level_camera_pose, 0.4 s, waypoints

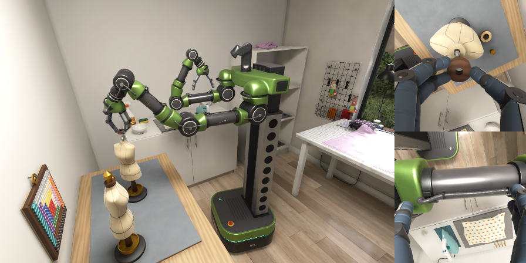R 28 316 1404, 0 100 0, -98 0 -21, 126, tips 0 -75 146, 12 74 147, -12 74 147. L -373 359 807, 0 100 0, -98 0 18, 24, tips 0 21 145, 12 -21 147, -12 -19 146. Base. Camera 1599, -2 43 90, 100 5 0
R507579601500600500402500479126t500500500i500500500m500500500 L407590452500600500402500518024t500500500i500500500m500500500 B500500500

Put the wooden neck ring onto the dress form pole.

L408592449500600500402500518009t500490497i500509497m500507498
